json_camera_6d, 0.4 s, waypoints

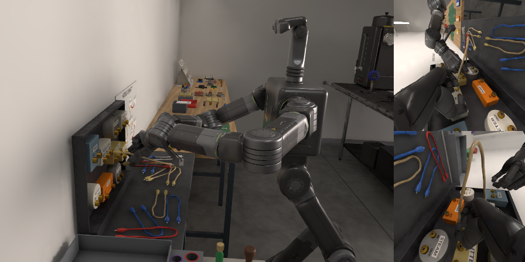R -257 126 1357, -77 60 21, -3 29 -96, 0, tips 17 36 107, 19 55 108, 6 45 63, -10 43 55, -22 42 50. L -218 92 1194, -78 53 33, -21 28 -94, 13, tips 18 -27 106, 17 -67 108, 6 -44 74, -10 -40 66, -21 -39 59. Base. Camera 1513, 4 -95 -29
{"right": {"position": [-0.257, 0.126, 1.357], "rotation": [0.634, 0.745, 0.209, -0.031, 0.294, -0.955], "gripper": 0.000, "thumb": [0.017, 0.036, 0.107], "index": [0.019, 0.055, 0.108], "middle": [0.006, 0.045, 0.063], "ring": [-0.010, 0.043, 0.055], "little": [-0.022, 0.042, 0.050]}, "left": {"position": [-0.218, 0.092, 1.194], "rotation": [0.592, 0.799, 0.109, -0.206, 0.280, -0.938], "gripper": 0.013, "thumb": [0.018, -0.027, 0.106], "index": [0.017, -0.067, 0.108], "middle": [0.006, -0.044, 0.074], "ring": [-0.010, -0.040, 0.066], "little": [-0.021, -0.039, 0.059]}, "base": [0.000, 0.000, 0.000]}

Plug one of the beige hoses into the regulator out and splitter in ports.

{"right": {"position": [-0.266, 0.112, 1.353], "rotation": [0.610, 0.762, 0.216, -0.032, 0.296, -0.955], "gripper": 0.000, "thumb": [0.018, 0.044, 0.103], "index": [0.020, 0.048, 0.104], "middle": [0.006, 0.045, 0.062], "ring": [-0.010, 0.044, 0.055], "little": [-0.022, 0.042, 0.050]}, "left": {"position": [-0.219, 0.091, 1.194], "rotation": [0.592, 0.799, 0.109, -0.206, 0.281, -0.938], "gripper": 0.014, "thumb": [0.018, -0.027, 0.106], "index": [0.017, -0.067, 0.108], "middle": [0.006, -0.044, 0.074], "ring": [-0.010, -0.040, 0.066], "little": [-0.021, -0.039, 0.059]}, "base": [0.000, 0.000, 0.000]}
